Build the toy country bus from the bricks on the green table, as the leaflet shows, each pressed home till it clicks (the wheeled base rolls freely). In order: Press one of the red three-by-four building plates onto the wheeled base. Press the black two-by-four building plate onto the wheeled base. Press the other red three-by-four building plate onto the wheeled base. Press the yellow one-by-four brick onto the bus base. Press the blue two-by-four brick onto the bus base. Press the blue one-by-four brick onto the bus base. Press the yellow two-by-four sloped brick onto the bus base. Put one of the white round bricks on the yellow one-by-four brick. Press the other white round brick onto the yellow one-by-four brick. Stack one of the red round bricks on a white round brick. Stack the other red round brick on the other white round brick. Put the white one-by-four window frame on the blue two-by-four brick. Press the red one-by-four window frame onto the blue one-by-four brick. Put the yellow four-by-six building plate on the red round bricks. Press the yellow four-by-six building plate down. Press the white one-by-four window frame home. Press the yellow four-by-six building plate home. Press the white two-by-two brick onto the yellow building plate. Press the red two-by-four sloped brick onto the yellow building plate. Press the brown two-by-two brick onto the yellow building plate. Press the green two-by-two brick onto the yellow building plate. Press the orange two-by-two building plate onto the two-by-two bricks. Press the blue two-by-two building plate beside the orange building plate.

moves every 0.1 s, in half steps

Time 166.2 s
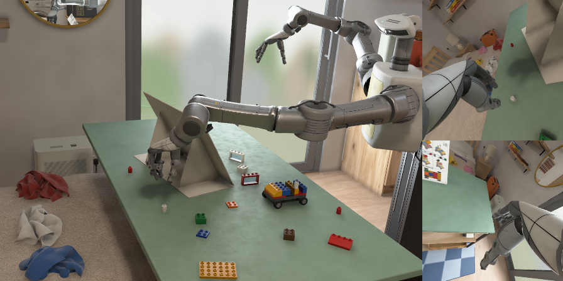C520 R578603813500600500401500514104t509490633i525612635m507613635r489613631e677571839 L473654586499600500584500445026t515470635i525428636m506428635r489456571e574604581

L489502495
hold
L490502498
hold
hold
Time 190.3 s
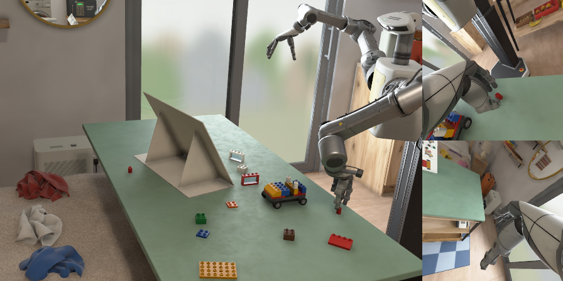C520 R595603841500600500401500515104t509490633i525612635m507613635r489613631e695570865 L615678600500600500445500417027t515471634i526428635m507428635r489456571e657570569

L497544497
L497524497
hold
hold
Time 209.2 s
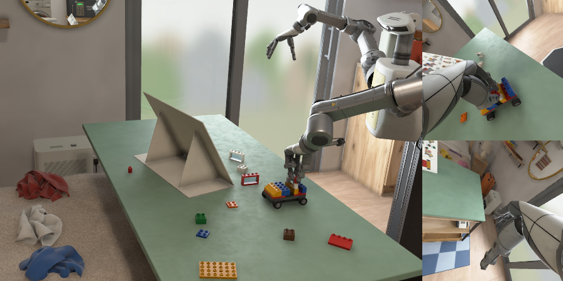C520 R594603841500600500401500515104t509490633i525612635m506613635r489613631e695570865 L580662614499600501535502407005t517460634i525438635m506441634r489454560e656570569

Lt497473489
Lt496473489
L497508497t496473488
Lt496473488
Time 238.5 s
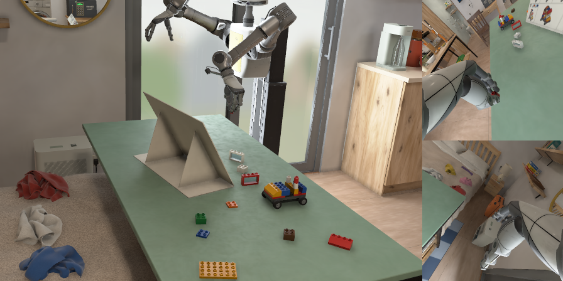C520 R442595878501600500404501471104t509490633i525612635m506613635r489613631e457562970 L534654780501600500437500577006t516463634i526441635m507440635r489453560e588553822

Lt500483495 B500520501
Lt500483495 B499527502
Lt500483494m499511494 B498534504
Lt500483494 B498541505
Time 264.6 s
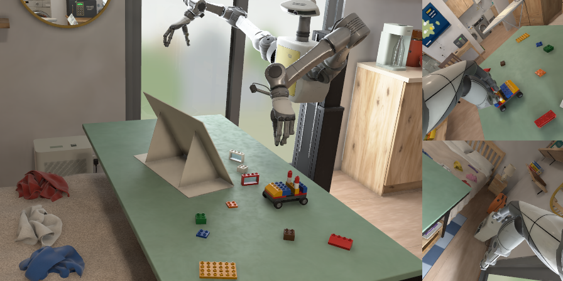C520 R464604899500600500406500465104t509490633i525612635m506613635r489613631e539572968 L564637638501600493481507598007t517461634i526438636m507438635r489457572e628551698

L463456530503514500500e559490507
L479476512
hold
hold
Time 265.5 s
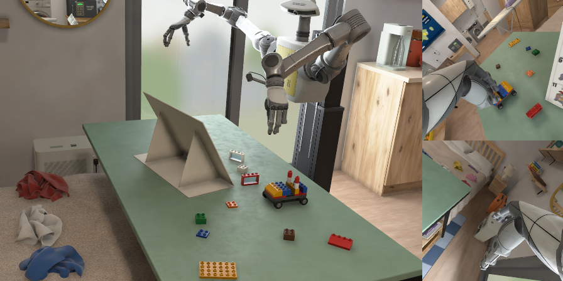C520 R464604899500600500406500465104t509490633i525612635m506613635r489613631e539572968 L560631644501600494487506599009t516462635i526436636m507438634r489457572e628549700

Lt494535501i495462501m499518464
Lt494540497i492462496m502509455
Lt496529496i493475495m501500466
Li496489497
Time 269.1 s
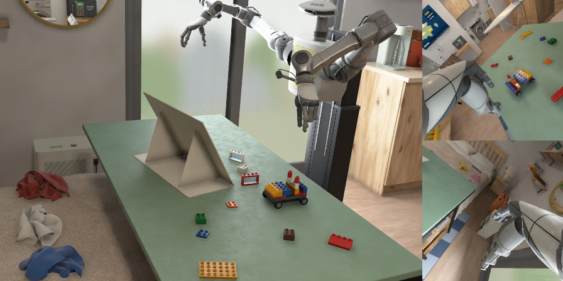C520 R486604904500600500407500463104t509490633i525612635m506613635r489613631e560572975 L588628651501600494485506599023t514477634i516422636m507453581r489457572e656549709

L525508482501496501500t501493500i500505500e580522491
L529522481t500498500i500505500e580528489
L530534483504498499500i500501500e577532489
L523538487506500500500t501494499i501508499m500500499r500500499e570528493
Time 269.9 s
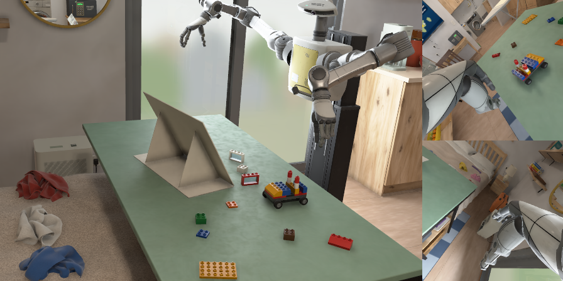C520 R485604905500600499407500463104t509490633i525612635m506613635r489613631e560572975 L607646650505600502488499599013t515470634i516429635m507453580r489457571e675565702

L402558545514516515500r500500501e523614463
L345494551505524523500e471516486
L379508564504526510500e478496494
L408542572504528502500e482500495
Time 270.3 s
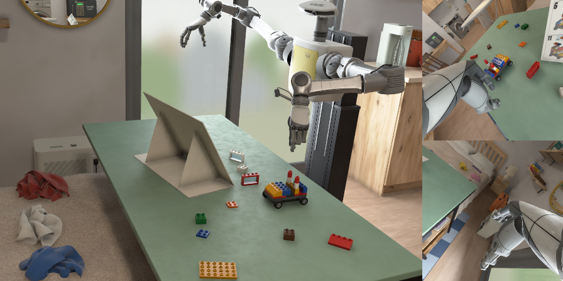C520 R485604904500600500407500463104t509490633i525612635m506613635r489613631e560573975 L580653664497600509505492600014t515471634i516428635m507453581r489457572e670594692

L410540573504530502500e475502493
R500498497 L405530577501532501500e466500493
L400520583499532501500e456496494
L401508584496532501500e451496497
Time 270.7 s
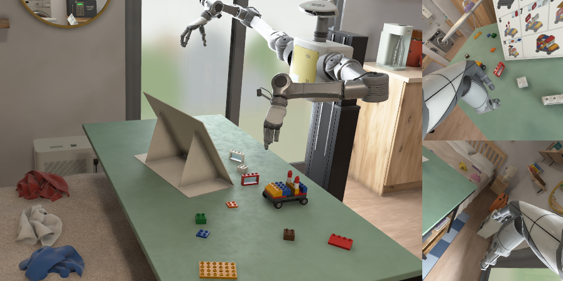C520 R486604904500600500407500463104t509490633i525612635m506613635r489613631e560573975 L561658681499600509528492596014t515471634i516428635m507453581r489457572e655602690

L409498585496532501500e459492497
Re545474516 L419492581494530503500e459486500
L431492573493526501500e462482503
L443490562493522501500e470480503
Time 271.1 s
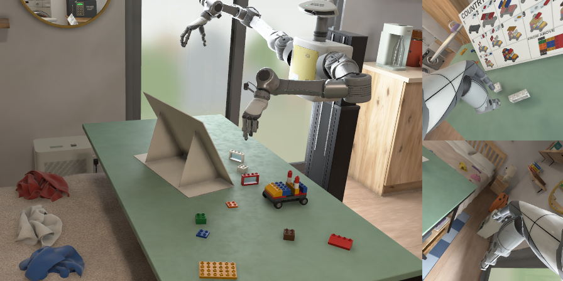C520 R486604905500600500407500463104t509490633i525612635m506613635r489613631e560573975 L545655698500600503548497588014t515471634i516428635m507453581r489457572e639604690

L453490549493518501500e482476501
L466492537496514501500e494480500
L478496523497510500500e506480497
L487500509
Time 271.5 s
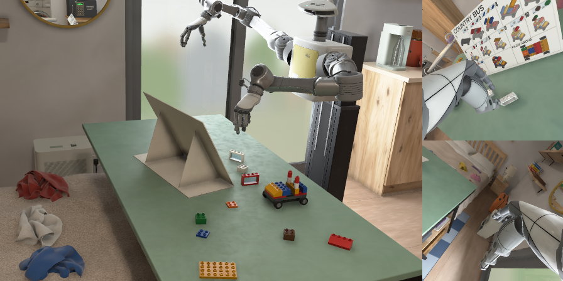C520 R486604905500600500407500463104t509490633i525612635m506613635r489613631e560572975 L539653705500600500555500583014t515471634i516428635m507453581r489457572e632603690

hold
hold
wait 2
L499504499
L497506497
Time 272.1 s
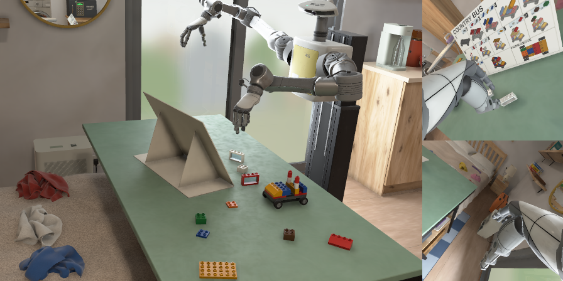C520 R486604905500600500407500463104t509490633i525612635m506613635r489613631e560572975 L539653706500600500555500583014t515471634i516428635m507453581r489457572e631603691

hold
hold
hold
L497520500
L497536500
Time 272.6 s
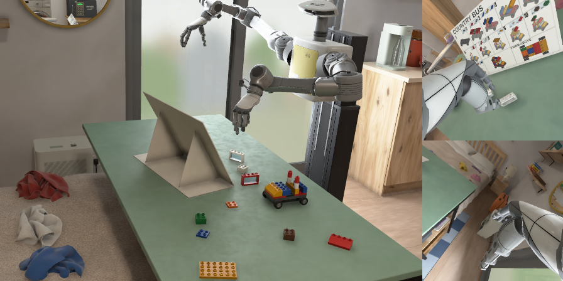C520 R486604905500600500407500463104t509490633i525612635m506613635r489613631e560572975 L539655706500600500555500583014t515471634i516428635m507453581r489457572e631604691

L497548497
L497550497
L497546497
L497534497
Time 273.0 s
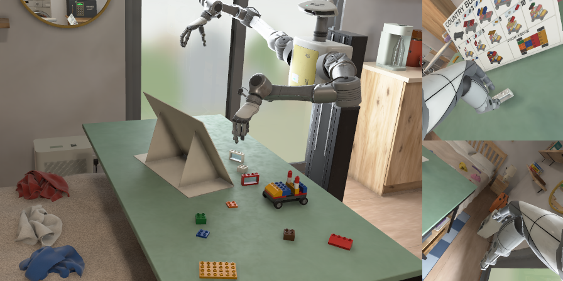C520 R486604904500600500407500463104t509490633i525612635m506613635r489613631e560572975 L539663706500600500555500583014t515471634i516428635m507453581r489457572e631609691

L499520499
hold
hold
hold
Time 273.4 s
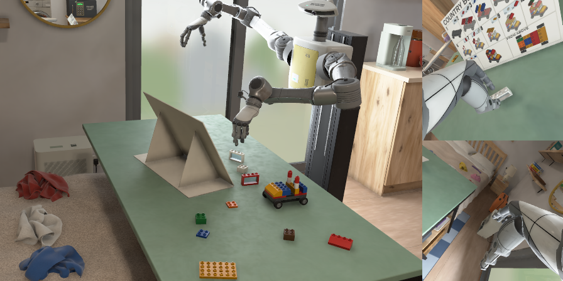C520 R486604905500600500407500463104t509490633i525612635m506613635r489613631e560572975 L539666706500600500555500583014t515471634i516428635m507453581r489457572e631610691

L492512486500502500500
L485524475500504500500
L488538478
L493546487501502501500
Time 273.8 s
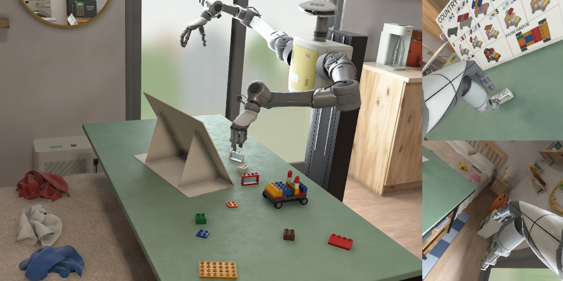C520 R486604904500600500407500463104t509490633i525612635m506613635r489613631e560572975 L537671702500600500557500582014t515471634i516428635m507453581r489457572e631612691

L497542494501502501500
L497530497e526492495
hold
L496508498
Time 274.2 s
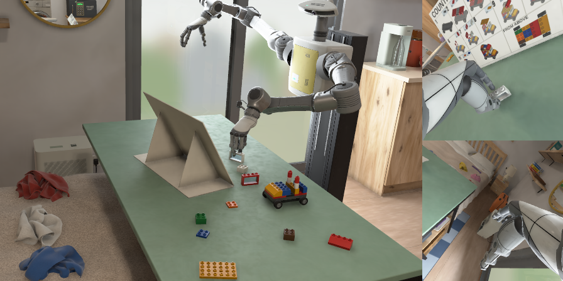C520 R486604904500600500407500463104t509490633i525612635m506613635r489613631e560572975 L537676702500600500558500582014t515471634i516428635m507453581r489457572e631614691

hold
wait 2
Lt500498500i500503500
Lt500496500i500504500
Li500504500
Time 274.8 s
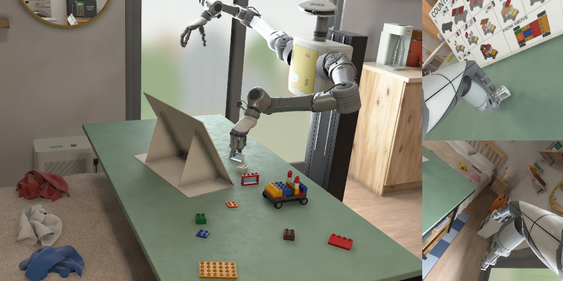C520 R486604905500600500407500463104t509490633i525612635m506613635r489613631e560572975 L537676702500600500558500582010t516468634i516431635m507453581r489457572e631614691

Lt500497500i500505500
Lt500497500i500505500
Li500505500
Lt501497500i501505500
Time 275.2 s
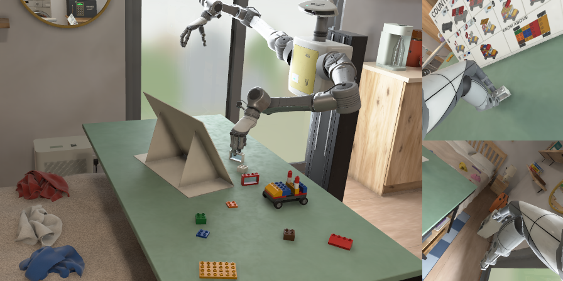C520 R486604905500600500407500463104t509490633i525612635m506613635r489613631e560572975 L537676702500600500558500582005t516466634i517436636m507453581r489457572e631614691

Lt500501500i500502499
Lt501488496i502513495m500500498r500500498
Lt502475491i504523490m500500496r500500497
Lt504467486i506529485r500500497
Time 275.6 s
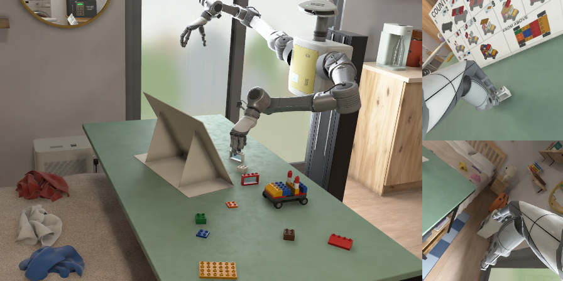C520 R486604904500600500407500463104t509490633i525612635m506613635r489613631e560572975 L537676702500600500558500582002t516464634i517438635m507453578r489457569e631614691

Lt504469486m500500496r500500497
L497502497t503469486i506530485m500500497r500500497
L497500497t503469487m500500497r500500497
L497496497t503470487m500500497r500499497
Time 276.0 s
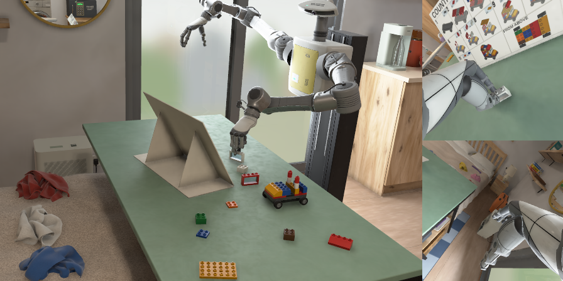C520 R486604904500600500407500463104t509490633i525612635m506613635r489613631e560572975 L537675702500600500558500582002t516463633i517438635m507453574r489456565e631614691

L499492499t503469487m500500497r500499497
L499488499t503469487m500500497r500499497
L497482497t503469486m500500497r500499497
L497480497t503469487m500500497
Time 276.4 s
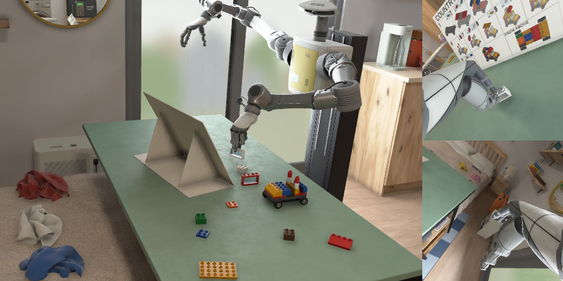C520 R486604905500600500407500463104t509490633i525612635m506613635r489613631e560572975 L537672702500600500558500582002t516463633i517438635m507453571r489455562e631612691

L497482497t503470487m500499498r500499498
L497488497t503470487m500499498r500499499
Lt503469487
Lt503469487r500499500
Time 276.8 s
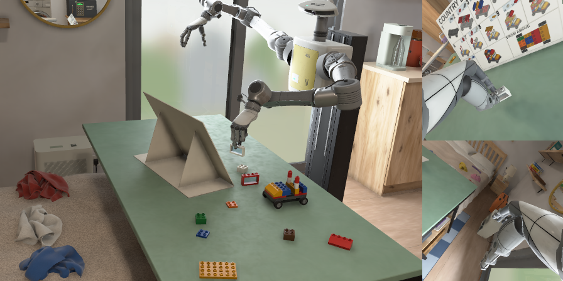C520 R486604905500600500407500463104t509490633i525612635m506613635r489613631e560572975 L537669702500600500558500582002t516463633i517438635m507452568r489454560e632611691

Lt503469487
Lt503470487
L497492497t503470487
L497470497500502500500t503469486
L505452479500506500500t503469486
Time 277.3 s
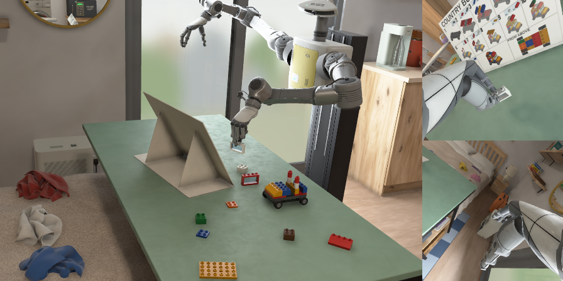C520 R486604904500600500407500463104t509490633i525612635m506613635r489613631e560572975 L537664702499600500559500581002t516463633i517438635m507452568r489453560e632609691

L516446450499510499500t503469487
L524446423499514499500t503470487
L529456408500516500500t503470487e592428496
L532466402501518501500t504469486e592428502
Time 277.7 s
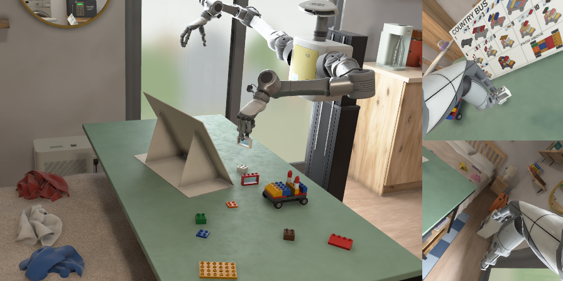C520 R486604904500600500407500463104t509490633i525612635m506613635r489613631e560572975 L543654686500600500567500574002t516463633i517438635m507452568r489453560e642599689

L533470401500518500500t504469486
L535472399500516500500t504469486
L533474398499516501500t504470487
L535478397499516501500t503470487
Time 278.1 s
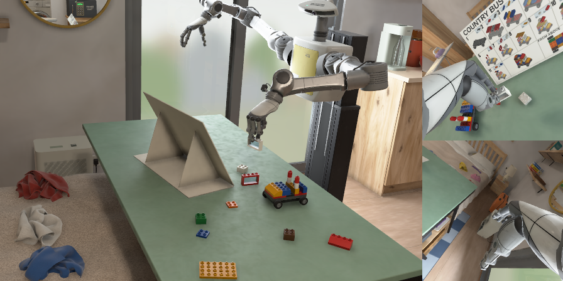C520 R486604904500600500407500463104t509490633i525612635m506613635r489613631e560572975 L551647665500600499576500565002t516463633i517438635m507452568r489453560e653592690

L535480397499516501500t504470487
L533480395499516501500t504470487
L533484395499518501500t504470487
L533486395499518501500t504470487
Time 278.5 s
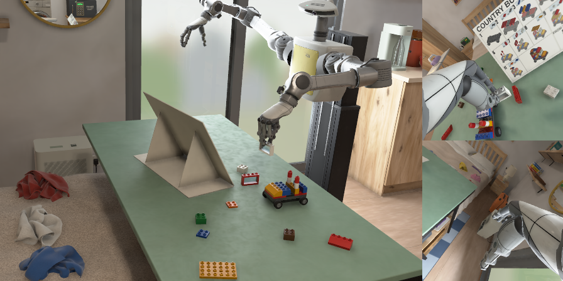C520 R486604904500600500407500463104t509490633i525612635m506613635r489613631e560572975 L557644646500600500583501556002t516463633i517438635m507452568r489453560e656589691

L535492397497516500500t504470486
L535502394497516500500t504470486
L533516395497516500500t504470487
L527538415497514500500t503470487e497504500
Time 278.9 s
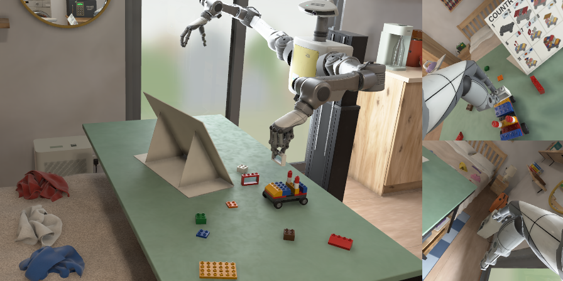C520 R486604904500600500407500463104t509490633i525612635m506613635r489613631e560572975 L565644624499600499589501545002t516463633i517438635m507452568r489453560e650593690

L516564444497512500500t503470487
L507570469497508500500t503470487
L502560485t503470487
L499538493t503470487
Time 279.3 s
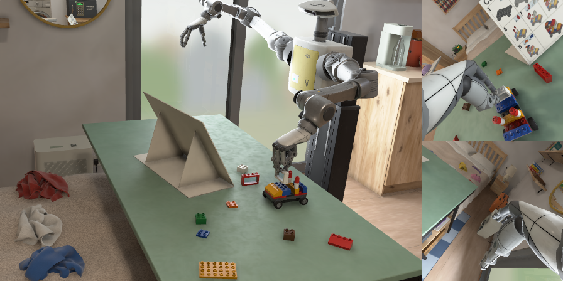C520 R486604904500600500407500463104t509490633i525612635m506613635r489613631e560573975 L568657617499600499592502539002t516463633i517438635m507452568r489453560e645599689

L497518494t504470487
L496506496t504470487
Lt504470487
Lt504470487
Lt504470487
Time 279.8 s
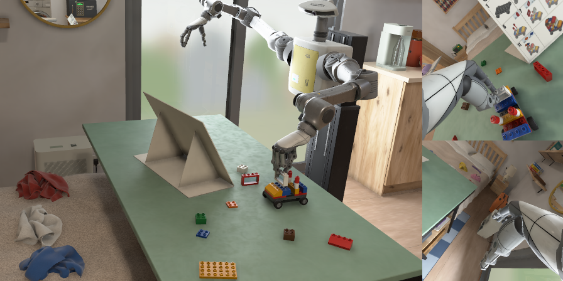C520 R486604904500600500407500463104t509490633i525612635m506613635r489613631e560573975 L568658617499600498592502540002t516463633i517438635m507452568r489453560e645600689

Lt504470487
Lt504470487
Lt504470487
Lt504470487
Lt504470487
Lt504470487
Lt504470487
Lt504470487
Lt504470487
L496506493499500501500t504470487
L495512488t504470487
L495516488500500503500t504470487
L496514490t504470487
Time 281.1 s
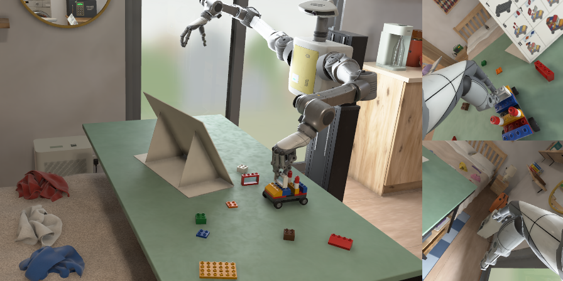C520 R486604904500600500407500463104t509490633i525612635m506613635r489613631e560573975 L568660616497600498592503540002t516463633i517438635m507452568r489453560e644601689

L497510494t504470487
Lt504470487
L497506494t504470487
Lt504470487
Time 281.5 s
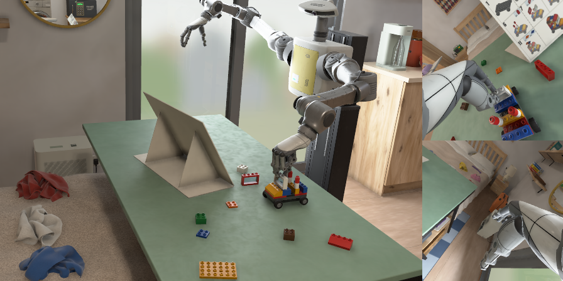C520 R486604904500600500407500463104t509490633i525612635m506613635r489613631e560573975 L568661616497600498592504540002t516463633i517438635m507452568r489453560e644602689

Lt504470487
L497506494t504470487
L497506497t504470487
Lt504470487
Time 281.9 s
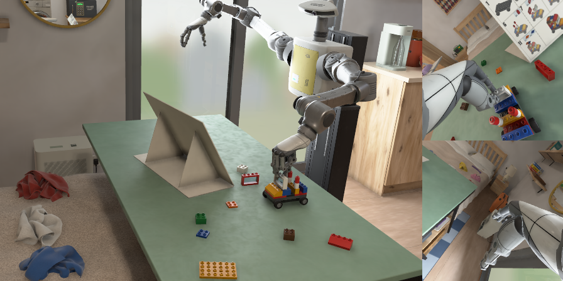C520 R486604904500600500407500463104t509490633i525612635m506613635r489613631e560573975 L568661616497600498592504540002t516463633i517438635m507452568r489453560e644602689

L496508496t504470487
Lt504470487
L496508493t504470487
L497510494t504470487
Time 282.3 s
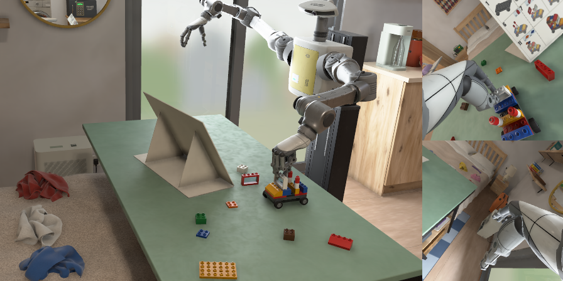C520 R486604904500600500407500463104t509490633i525612635m506613635r489613631e560573975 L568661616497600498592504540002t516463633i517438635m507452568r489453560e644602689

Lt504470487
Lt504470487
Lt504470487
Lt504470487
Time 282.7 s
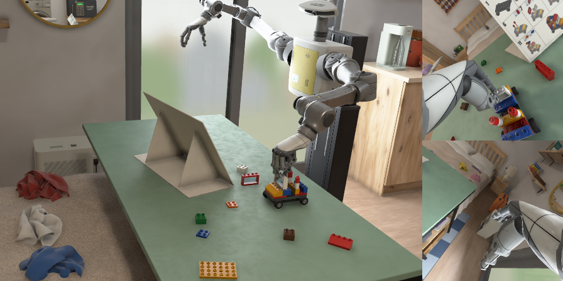C520 R486604904500600500407500463104t509490633i525612635m506613635r489613631e560573975 L568661616497600498592504540002t516463633i517438635m507452568r489453560e644602689

Lt504470487
Lt504470487
Lt504470487
Lt504470487
L496514493t504470487
L496516493t504470487
L497520494t504470487
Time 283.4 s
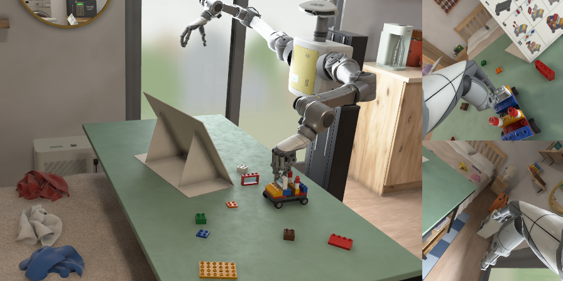C520 R486604905500600500407500463104t509490633i525612635m506613635r489613631e560573975 L568661616497600498592504540002t516463633i517438635m507452568r489453560e644602689

L497522494t504470487
L497522494t504470487
L496522493t503471487
Lt503471487
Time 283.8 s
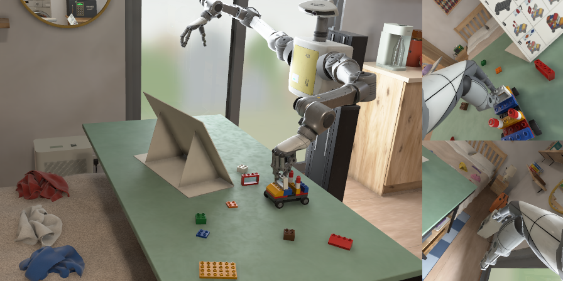C520 R486604905500600500407500463104t509490633i525612635m506613635r489613631e560573975 L568662616497600497592504540002t517462633i517437635m507452568r489453560e643603689

Lt503471487
Lt503471487
L497518494t503472488
L497512494t503472488
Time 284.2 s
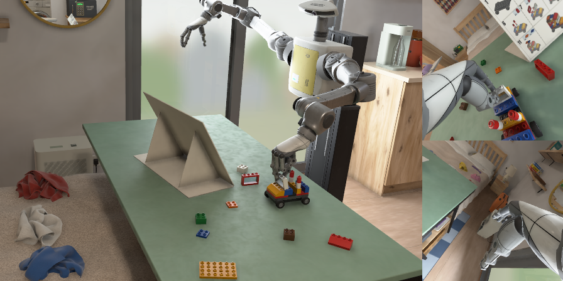C520 R486604905500600500407500463104t509490633i525612635m506613635r489613631e560573975 L568663616497600498592503540001t517461633i517438635m507452568r489453560e643603689

L497504491t503471488i506533484
L499496493t502476489i505525487
Lt502476489
Lt503475488
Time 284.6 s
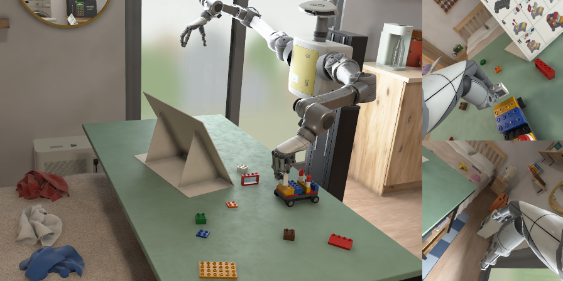C520 R486604904500600500407500463104t509490633i525612635m506613635r489613631e560573975 L568663616497600498592503539000t518457632i518445633m507452568r489453560e644603689

Lt502475488
Lt502475488
Lt502475488
Lt502475488
Lt502475488
L497500494t502475488
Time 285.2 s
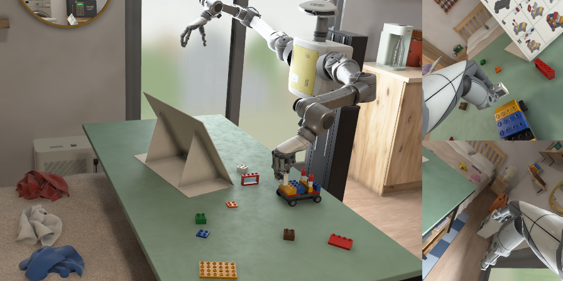C520 R486604904500600500407500463104t509490633i525612635m506613635r489613631e560573975 L568663616497600498592504539000t518457632i518445633m507452568r489453560e644603689

L497494494t502475488
L496492496t502475488
L496496496t502475488
Lt502475488
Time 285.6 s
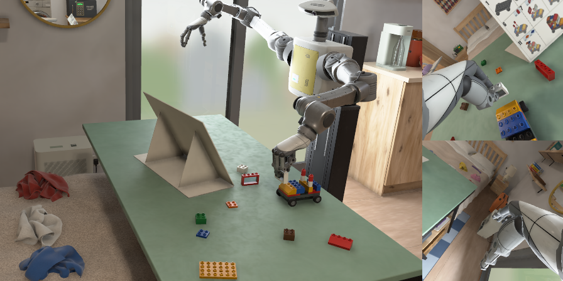C520 R486604904500600500407500463104t509490633i525612635m506613635r489613631e560573975 L568661616497600498592504540000t518457632i518445633m507452568r489453560e644602689

Lt502475488
Lt503475488
Lt503475488
Lt503475488
Lt503475488
Lt503475488
Lt503475488
Lt503475488
Lt503475488
Lt503475488
Lt503475488
Lt503475488
L507502499500500503500t503475488
L525502507498498507500t503475488
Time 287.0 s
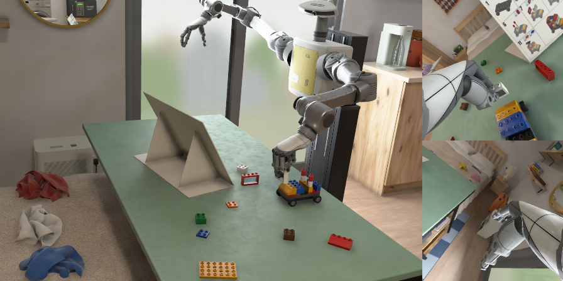C520 R486604904500600500407500463104t509490633i525612635m506613635r489613631e560573975 L568661616497600498592504540000t518457632i518445633m507452568r489453560e645602689

L542502516497498511500t503475488
L553502522497498514500t503475488
L550502519498498513500t503475488
L536504513498498510500t503475488
